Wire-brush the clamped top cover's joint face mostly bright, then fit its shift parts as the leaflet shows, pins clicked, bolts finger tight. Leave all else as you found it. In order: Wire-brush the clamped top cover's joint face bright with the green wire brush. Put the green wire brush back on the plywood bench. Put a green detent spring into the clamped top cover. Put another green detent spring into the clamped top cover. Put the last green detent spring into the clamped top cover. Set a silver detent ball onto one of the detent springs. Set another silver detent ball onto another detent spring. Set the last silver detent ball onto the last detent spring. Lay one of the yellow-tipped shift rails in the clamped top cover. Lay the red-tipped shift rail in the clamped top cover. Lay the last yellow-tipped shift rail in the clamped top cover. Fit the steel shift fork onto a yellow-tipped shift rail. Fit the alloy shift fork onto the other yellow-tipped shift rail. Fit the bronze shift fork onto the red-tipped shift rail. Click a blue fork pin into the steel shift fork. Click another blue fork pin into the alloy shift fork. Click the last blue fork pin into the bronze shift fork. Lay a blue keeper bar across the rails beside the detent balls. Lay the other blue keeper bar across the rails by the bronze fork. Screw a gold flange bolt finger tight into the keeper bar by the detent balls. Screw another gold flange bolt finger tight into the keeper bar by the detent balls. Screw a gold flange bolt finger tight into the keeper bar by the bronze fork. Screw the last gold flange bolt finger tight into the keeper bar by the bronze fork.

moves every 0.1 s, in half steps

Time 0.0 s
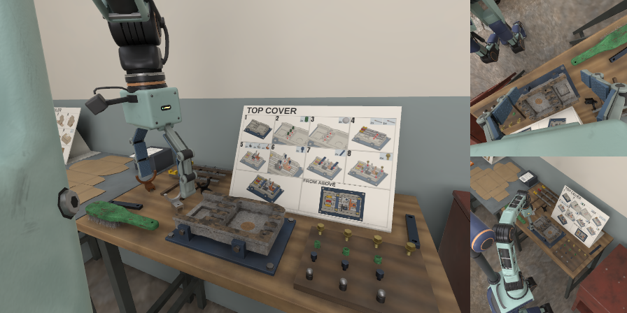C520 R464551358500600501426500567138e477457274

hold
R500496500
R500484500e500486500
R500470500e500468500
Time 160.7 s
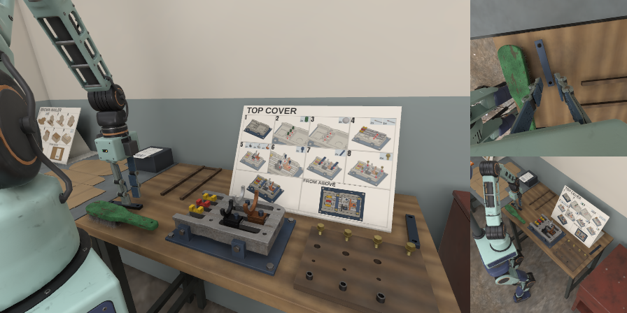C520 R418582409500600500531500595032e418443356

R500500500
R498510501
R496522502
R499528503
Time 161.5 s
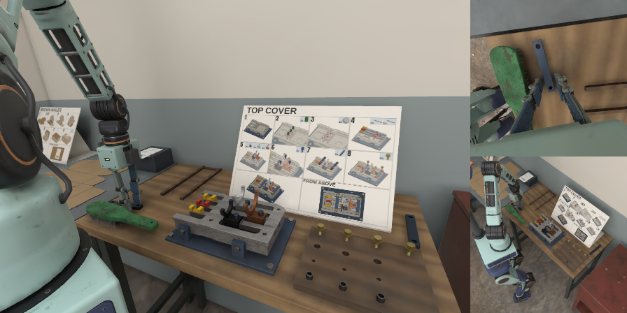C520 R418588410500600500531500595032e417446360

R500500500500500500476
hold
hold
hold
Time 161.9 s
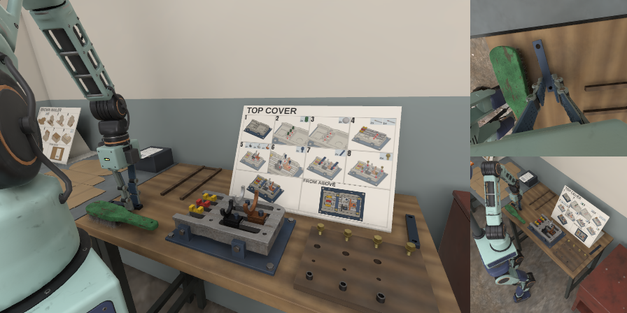C520 R418588410500600500531500595018e417446360

hold
hold
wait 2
R500484500
R502468499
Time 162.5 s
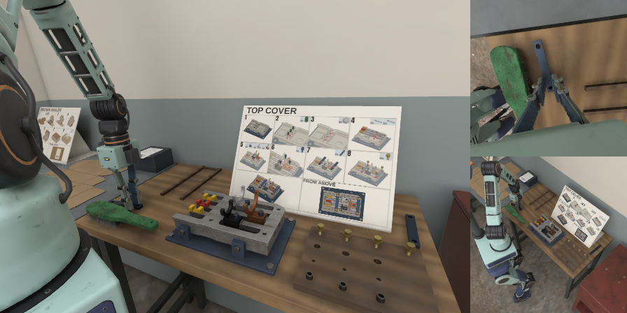C520 R418587410500600500531500595018e418446359

R507450497500496500500
R515438494500490500500
R536426489500476500500
R561426480498462501500
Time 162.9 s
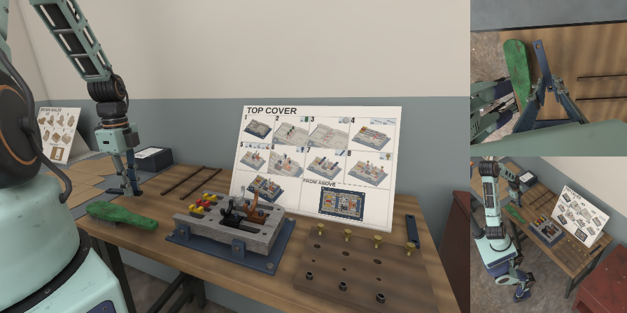C520 R422574408501600501522499598018e422438351

R588442471499450503500
R602462465498442501500
R610478461498438501500
R612490462498434501500
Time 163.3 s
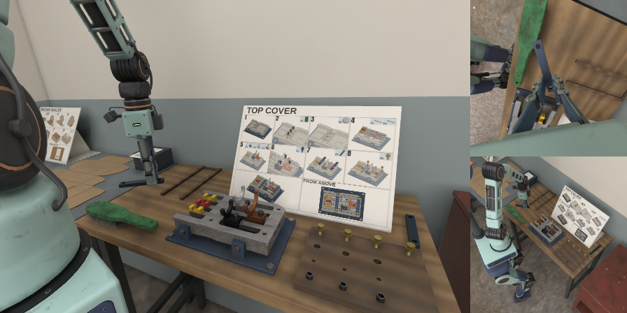C520 R443565401500600500480500598018e436430342

R616498461500430500500
R616500461500430500500
R612498461500434500500
R610498461500438500500
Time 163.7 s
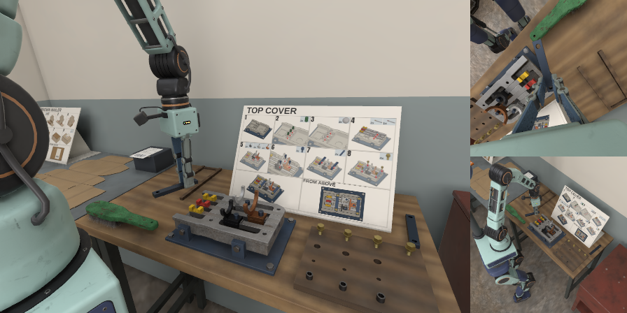C520 R469565392500600500435500576018e449429338

R602500465500446500500
R589502470500456500500
R570510476499468498500
R553518481499478498500
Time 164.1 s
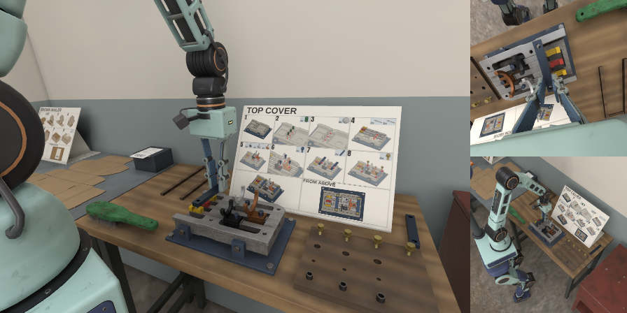C520 R487565386499600500414499552018e459430336

R531522491499488498500
R512522497
R500514500
hold
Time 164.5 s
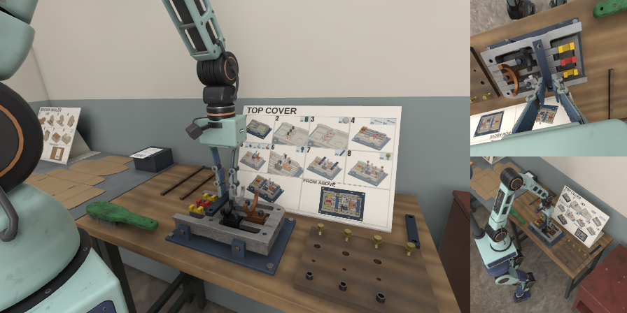C520 R493570384500600500411500545018e462432339

hold
R500500500
hold
R498504501
R498508501
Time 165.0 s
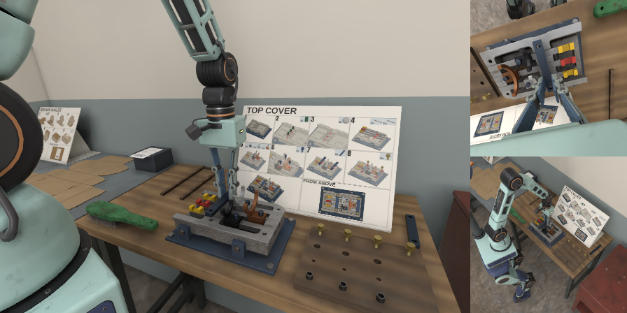C520 R492570384500600500411500545018e462432339

R498512501
R498510501
R498510501
R498510501
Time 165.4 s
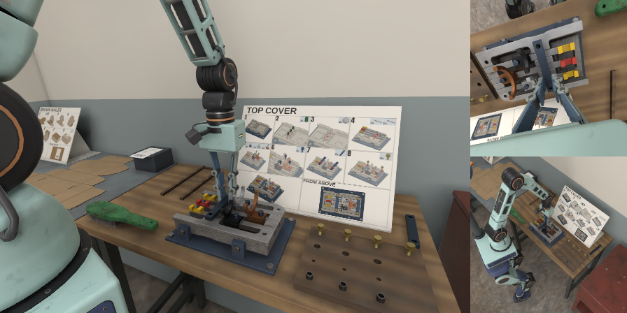C520 R492573384500600500411500545018e463433341

hold
hold
hold
R500500500500500500510
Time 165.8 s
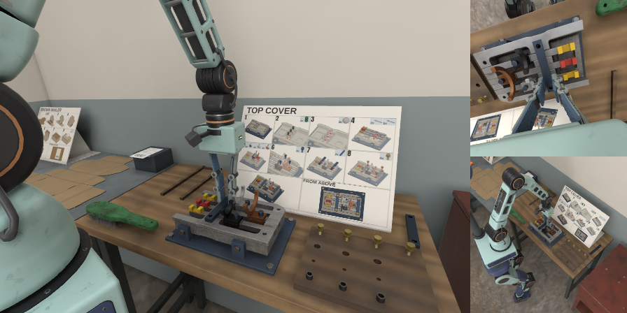C520 R492574384500600500411500545018e463433341

R500500500500500500506
hold
hold
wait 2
R500486500
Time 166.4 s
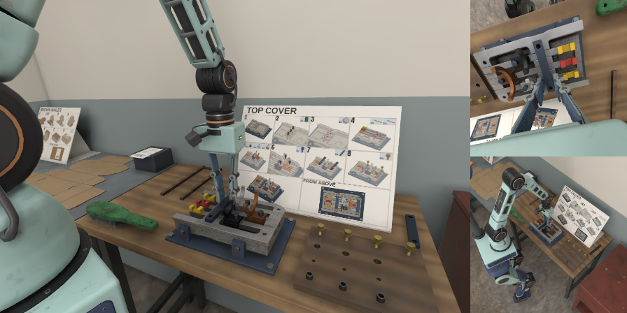C520 R492574384500600500411500545024e463433341

R502468499500500500509
R508448499
R518436497
R544432490
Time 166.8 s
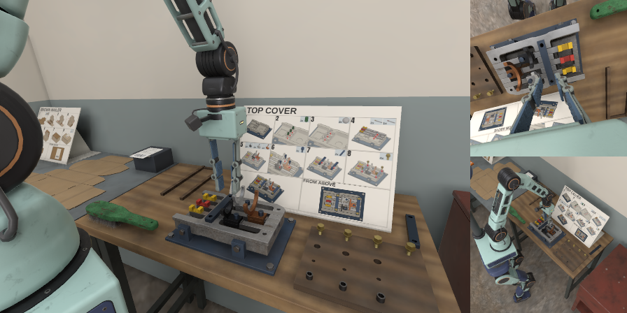C520 R493565384501600500411500545033e460429334

R571434483
R594450477499502503500
R608470473
R615488470500502500500
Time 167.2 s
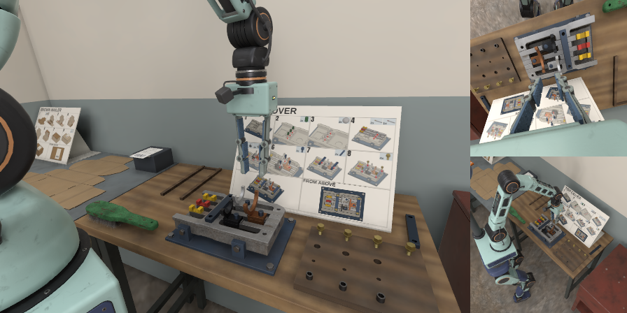C520 R513552379499600500411499546033e464429330

R619496468
R617500469499502498500
R619502468
R617502469500504500500
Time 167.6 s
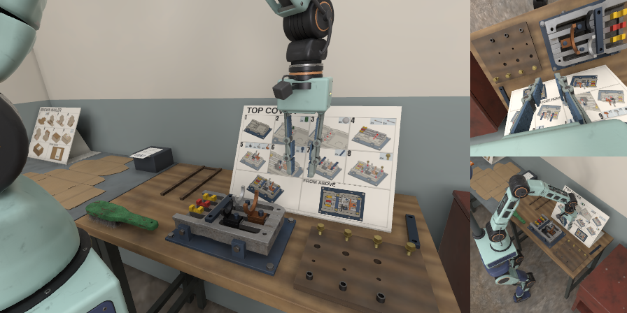C520 R538552372500600500412500547033e477435332

R617502469
R616510472501502497500
R616520472
R612530471501502497500e569564509
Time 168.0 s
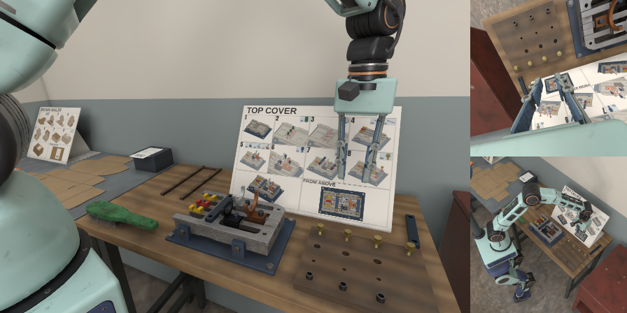C520 R564554365499600500413499549033e493445333

R608540473
R600554474499502498500
R588564477
R565570483501502497500
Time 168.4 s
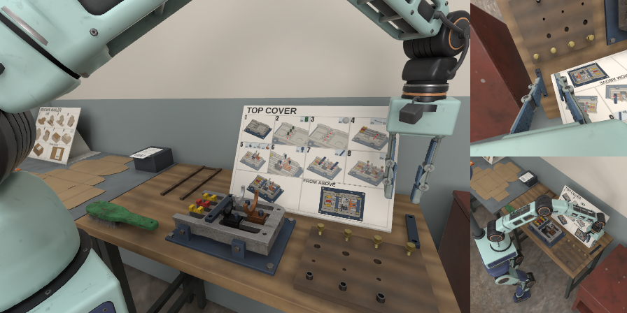C520 R586565359499600499413499550033e509464334

R542568491
R523560497
R513554499
R504542500
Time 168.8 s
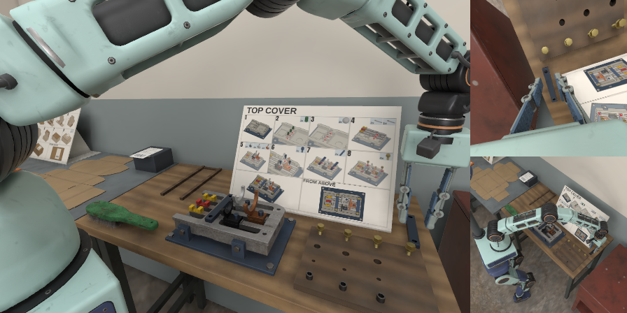C520 R592578357499600500414499550033e515475333

R500530500
R500516500
hold
hold
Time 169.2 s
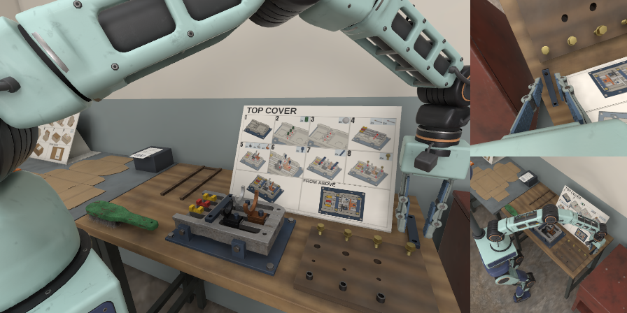C520 R592582357500600500414500550033e516477334

hold
R502510499
R504524498
R504528498
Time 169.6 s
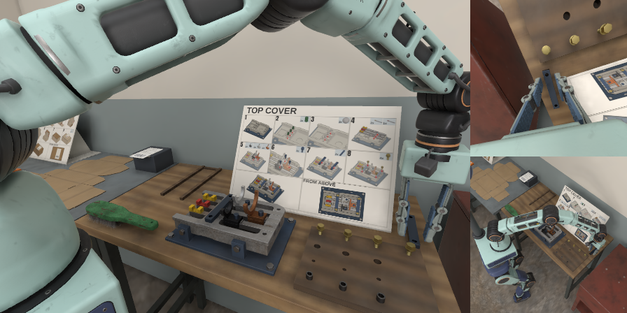C520 R593586357500600500414500550033e517478334

R502524499
hold
R500504500
hold
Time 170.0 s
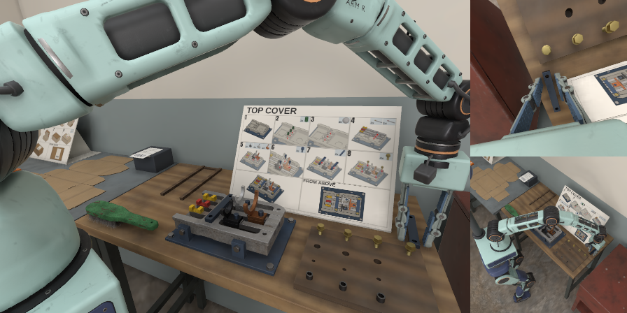C520 R593588357500600500414500550033e518480334

R500500500500500500475
hold
hold
hold
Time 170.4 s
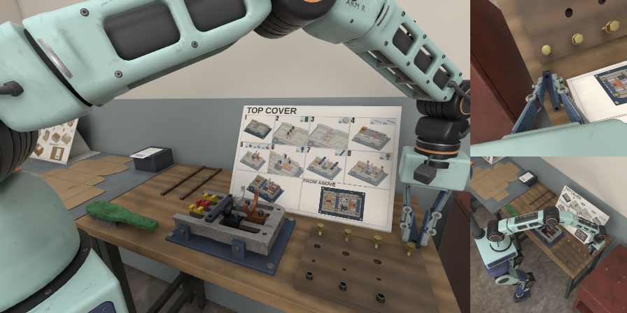C520 R593588357500600500414500550018e518480334

hold
hold
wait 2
R500486500
R499468498
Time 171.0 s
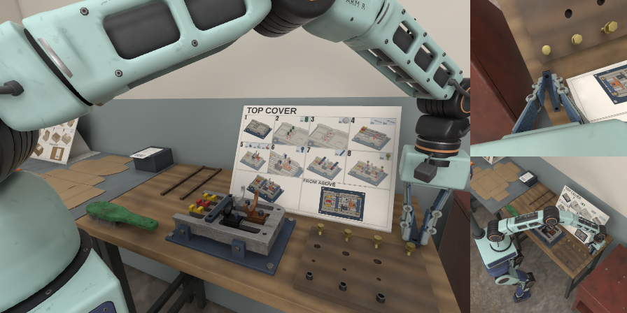C520 R593586357500600500414500550018e517480334

R493450494
R485440485
R469432470
R450430454
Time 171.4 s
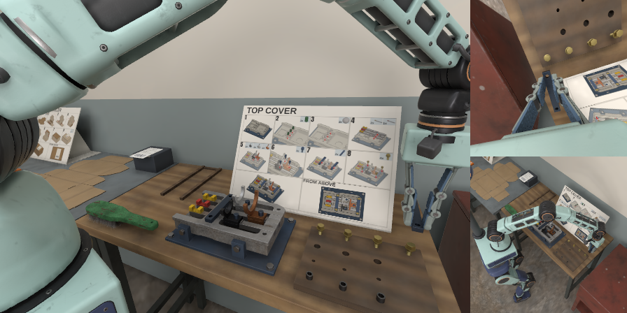C520 R588573352500600500414500550018e513468331

R427442442500498500500
R412456438
R398472441499498503500
R392482451
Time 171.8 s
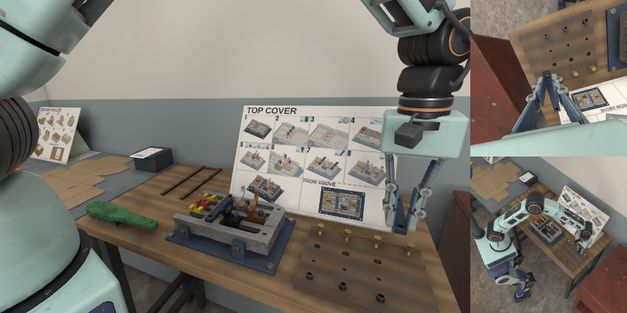C520 R568565340501600500413501549018e499447324

R386492468499496503500
R380496484
R380498504499496503500
R383500522
